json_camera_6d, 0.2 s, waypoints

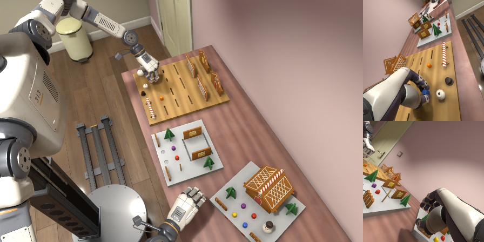R 36 269 988, 43 -3 90, 38 -90 -21, 30, tips 15 24 124, 21 69 126, 4 69 125, -12 70 122, -27 72 109. L -153 -209 1409, 7 58 81, -78 -47 41, 10, tips 14 -33 125, 24 -56 127, 7 -59 125, -10 -40 61, -21 -39 55. Base. Camera 1070, -7 -58 -81
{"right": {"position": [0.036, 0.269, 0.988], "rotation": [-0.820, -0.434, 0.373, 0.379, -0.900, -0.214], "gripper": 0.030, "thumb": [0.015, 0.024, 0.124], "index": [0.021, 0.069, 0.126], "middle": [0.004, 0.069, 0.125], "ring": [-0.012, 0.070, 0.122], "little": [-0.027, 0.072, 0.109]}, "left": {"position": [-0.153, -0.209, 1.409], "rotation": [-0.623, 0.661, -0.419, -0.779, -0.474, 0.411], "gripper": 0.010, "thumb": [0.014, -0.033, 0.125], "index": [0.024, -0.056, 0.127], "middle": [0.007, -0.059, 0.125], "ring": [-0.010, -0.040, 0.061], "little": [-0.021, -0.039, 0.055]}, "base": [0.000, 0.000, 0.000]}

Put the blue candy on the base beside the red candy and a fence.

{"right": {"position": [0.035, 0.268, 0.988], "rotation": [-0.820, -0.434, 0.373, 0.380, -0.900, -0.213], "gripper": 0.030, "thumb": [0.015, 0.024, 0.124], "index": [0.021, 0.069, 0.126], "middle": [0.004, 0.069, 0.125], "ring": [-0.012, 0.070, 0.122], "little": [-0.027, 0.072, 0.109]}, "left": {"position": [-0.153, -0.211, 1.406], "rotation": [-0.622, 0.661, -0.420, -0.780, -0.472, 0.411], "gripper": 0.000, "thumb": [0.016, -0.041, 0.123], "index": [0.023, -0.051, 0.125], "middle": [0.007, -0.057, 0.124], "ring": [-0.010, -0.040, 0.062], "little": [-0.021, -0.040, 0.055]}, "base": [0.000, 0.000, 0.000]}
